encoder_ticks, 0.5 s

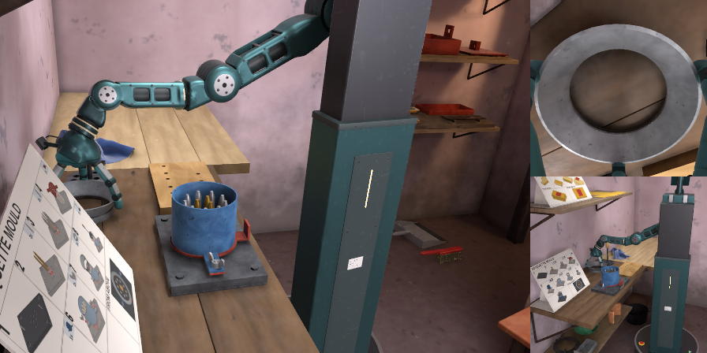R joints -88 53 38 17 -55 153, 75 623 35, 0 0 -100, 34 -94 0, 148, tips 0 -89 149, 77 45 149, -77 45 149. Torso joints 635. Base. Camera -979 740 539, 80 -45 -39, -46 -89 8
1045,2656,2480,2236,1424,3793,148,0,-89,149,77,45,149,-77,45,149,635,0,0,2048

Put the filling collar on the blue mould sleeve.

1045,2654,2491,2237,1417,3792,147,0,-75,153,55,31,157,-56,31,157,677,0,0,2048
